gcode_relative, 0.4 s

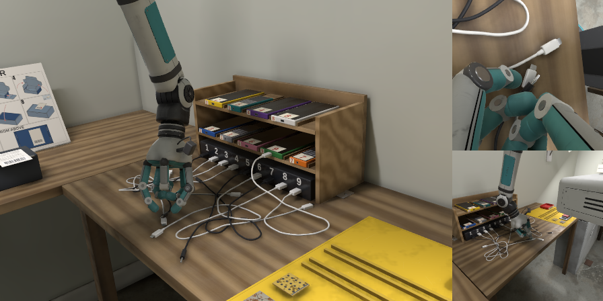R 451 33 27, -36 -37 -86, -63 77 -7, 22, tips 0 -24 146, -21 6 91, 12 17 146, 13 -2 115, 8 -12 117. Base. Camera 165 -793 459, 45 83 -34, 86 -50 -7

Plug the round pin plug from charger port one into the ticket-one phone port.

G91 G1 X2.9 Y2.5 Z-13.1 A0.4 B0.1 C-2.5 S22.3
M100 (thumb) 0.0 -0.1 -1.0
M100 (ring) 1.5 8.3 13.5
